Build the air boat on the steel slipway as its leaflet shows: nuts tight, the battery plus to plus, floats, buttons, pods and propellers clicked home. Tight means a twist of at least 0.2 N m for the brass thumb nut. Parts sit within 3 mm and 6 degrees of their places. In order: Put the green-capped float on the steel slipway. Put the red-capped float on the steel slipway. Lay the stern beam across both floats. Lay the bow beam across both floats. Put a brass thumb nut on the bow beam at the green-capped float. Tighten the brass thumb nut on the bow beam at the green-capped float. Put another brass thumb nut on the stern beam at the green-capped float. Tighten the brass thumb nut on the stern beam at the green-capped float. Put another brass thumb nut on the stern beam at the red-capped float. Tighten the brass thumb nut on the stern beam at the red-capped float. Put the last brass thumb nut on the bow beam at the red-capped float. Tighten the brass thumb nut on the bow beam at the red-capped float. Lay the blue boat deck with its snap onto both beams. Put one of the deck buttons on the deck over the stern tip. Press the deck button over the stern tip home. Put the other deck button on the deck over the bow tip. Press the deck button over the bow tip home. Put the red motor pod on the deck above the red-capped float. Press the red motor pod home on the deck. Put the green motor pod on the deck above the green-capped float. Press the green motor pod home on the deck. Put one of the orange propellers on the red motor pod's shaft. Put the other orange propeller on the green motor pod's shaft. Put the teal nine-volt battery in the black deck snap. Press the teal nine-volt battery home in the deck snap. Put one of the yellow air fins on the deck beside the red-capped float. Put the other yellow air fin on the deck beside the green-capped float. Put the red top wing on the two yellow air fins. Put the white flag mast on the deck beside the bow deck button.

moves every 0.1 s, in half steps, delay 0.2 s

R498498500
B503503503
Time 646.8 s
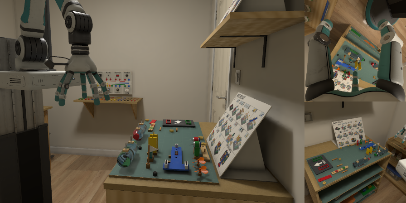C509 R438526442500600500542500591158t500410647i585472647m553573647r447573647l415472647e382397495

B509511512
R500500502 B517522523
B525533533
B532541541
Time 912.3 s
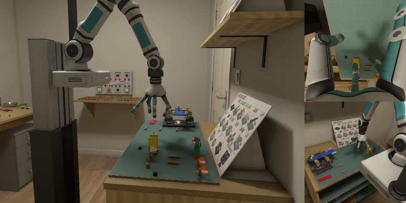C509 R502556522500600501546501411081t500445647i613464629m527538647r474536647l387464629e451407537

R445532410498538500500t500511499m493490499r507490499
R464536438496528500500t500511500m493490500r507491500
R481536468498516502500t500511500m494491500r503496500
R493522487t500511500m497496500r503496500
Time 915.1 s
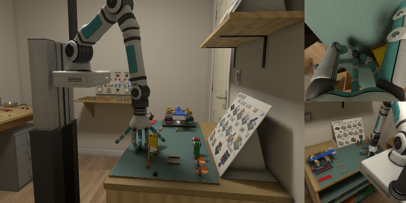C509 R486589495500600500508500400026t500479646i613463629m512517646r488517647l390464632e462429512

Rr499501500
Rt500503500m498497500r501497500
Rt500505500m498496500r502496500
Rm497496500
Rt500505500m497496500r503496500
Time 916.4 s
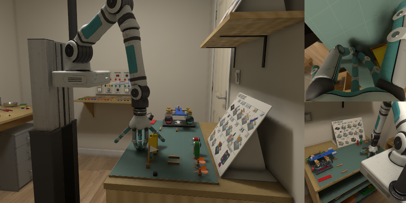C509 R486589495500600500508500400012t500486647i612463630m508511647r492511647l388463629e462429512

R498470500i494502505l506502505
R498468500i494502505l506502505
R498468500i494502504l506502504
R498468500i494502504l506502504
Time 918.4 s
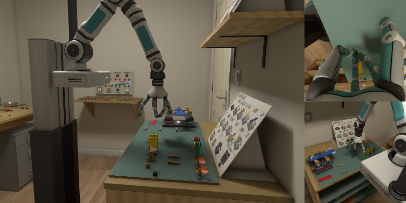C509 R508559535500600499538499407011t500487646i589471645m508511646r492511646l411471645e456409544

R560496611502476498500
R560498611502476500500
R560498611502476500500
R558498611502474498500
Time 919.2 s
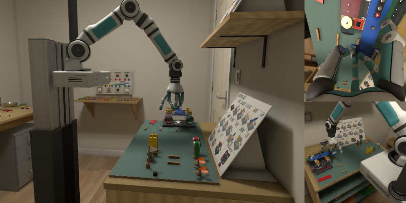C509 R536558584500600499569499428011t500487646i589471645m508511646r492511646l411471645e467422569

R515506530
hold
R498498500502500498500r504492496
R496498498
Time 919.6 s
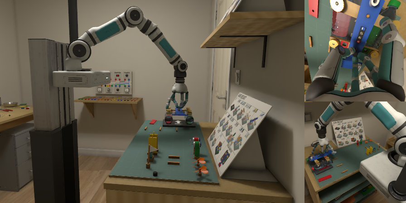C509 R544560598500600499576500435011t500487646i589471645m508511646r492511646l411471645e471429575

hold
R498500498
R498502498
R498502498502500498500
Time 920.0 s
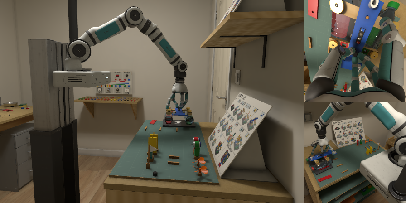C509 R544560598500600500576500435011t500487646i589471645m508511646r492511647l411471645e471429575

R498504498
R498504498
R496506498
R498506498
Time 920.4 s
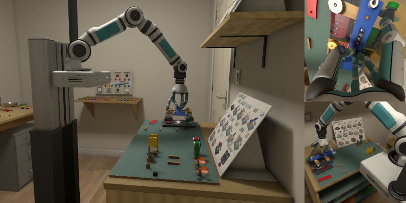C509 R544561598501600501576500435011t500487646i589471645m508511646r492511647l411471645e471429575

R498506498
R498504498
hold
hold
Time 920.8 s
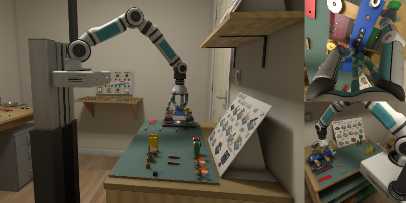C509 R544563598501600501576500435011t500487646i589471645m507510646r491511647l411471645e472430575

hold
Rm497492496r505492495
hold
hold
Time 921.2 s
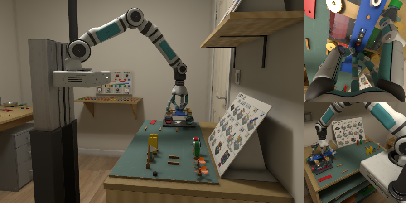C509 R544563598501600501576500435011t500487646i589471645m507510646r491511647l411471645e472430575

R496498498
hold
hold
R498500498
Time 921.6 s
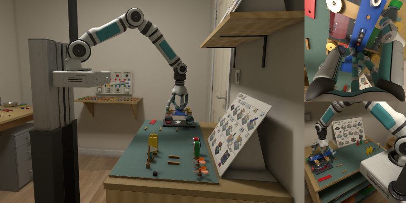C509 R544563598501600501576500435011t500487646i589471645m508510647r492511647l411471645e472430575

R498504498
hold
hold
hold
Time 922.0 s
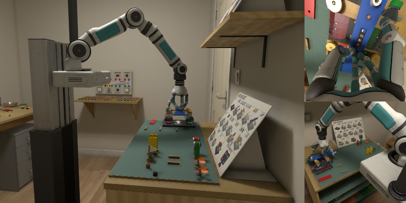C509 R544564598501600501576500435011t500487646i589471645m508510647r492511647l411471645e472431575

Rt500506497m498496497r503496497
Rt500499500m499500500r500499500
Rm500501500r499500500
Rm501501500r499501500
Rt500500499
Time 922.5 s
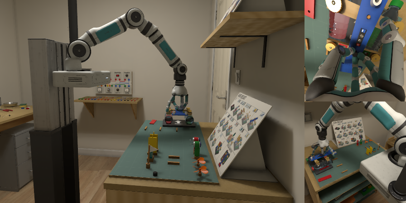C509 R544564598501600501576500435012t500486647i589471645m508511647r492511647l411471645e472431575

Rt500499500i502500499m501501500r499502500l498499499
Rt500495500i503499499m503504500r497505500l497499499
Rt500493500i512496494m503505500r496506500l487496493
Rt500495500i513496492l484495490
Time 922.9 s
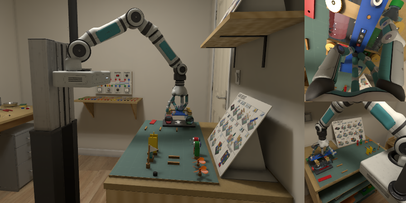C509 R544564598501600501576500435016t500484647i590471644m509512647r491513647l410471644e472431575

Rt500499500i513496491r499502500l485495490
Ri511497491l490496492
Ri509497493l493497494
Ri506498495l495498496
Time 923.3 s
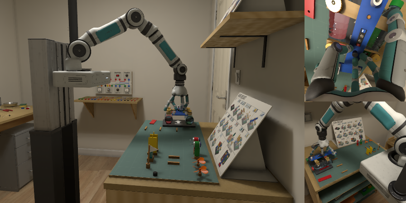C509 R544564598501600501576500435026t500479647i604466636m512517647r487518647l394466635e472431575

Ri504499497
hold
R498492498
R496478498498500502500
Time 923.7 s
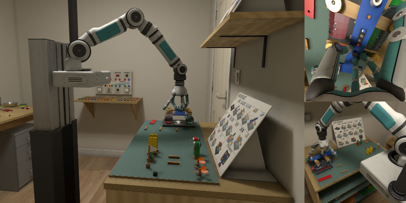C509 R544564598501600501576500435026t500479647i612464630m512517647r488517647l387463629e472431575

R496472498
R498480500
hold
hold
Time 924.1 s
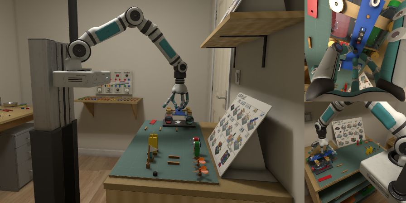C509 R544560598500600500576500435026t500479647i612464630m512517647r488517647l388463630e471429575

hold
Rt500503500m498498500r501498500
Rt500505500m497496500r503496500
Rt500505500m497496500r503496500
Rt500505500m497495500r503496500
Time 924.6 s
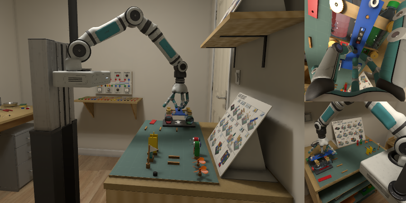C509 R544560598500600500576500435024t500481647i612464630m511516647r488517647l388463630e471429575

Rt500505500m497495500r503496500
Rt500505500m497495500r503496500
Rr503495500
R496500498t500506497i499500501m496495497r504495497
